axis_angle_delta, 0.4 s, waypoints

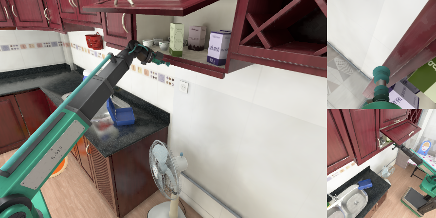R 819 106 1466, 81 -42 -41, 58 51 63, 40. Camera 159 -557 1705, 61 64 -47, 73 -68 3

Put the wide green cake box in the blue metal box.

position: 0.3 4.8 5.9; rotation: -0.99 0.01 0.13 27.7
